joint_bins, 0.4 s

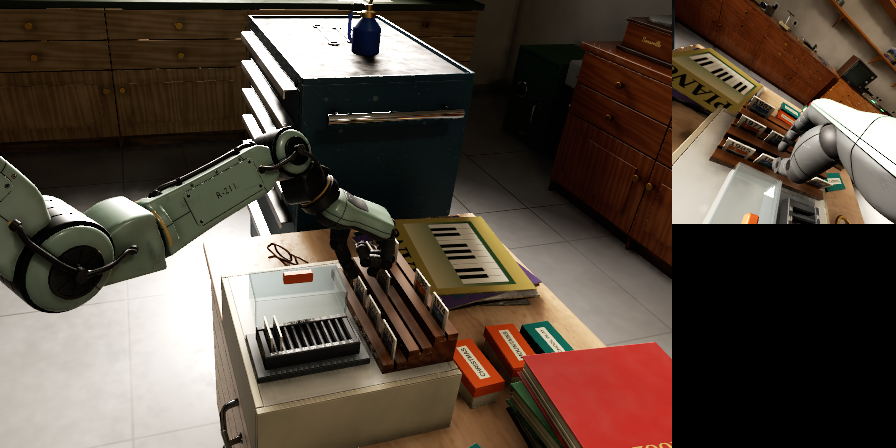R joints -42 25 73 -29 -66 47, 632 384 202, 9 1 -100, 100 -1 9, 4, tips 19 40 148, 21 73 151, 8 53 89, -13 49 80. Torso joints 672. Base. Camera 416 -411 771, 17 84 -51, 98 -16 7

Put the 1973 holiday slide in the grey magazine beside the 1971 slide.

128 128 116 124 139 133 0 128 133 128 129 120 128 128 128 128 128 128 128 128 128 128 128
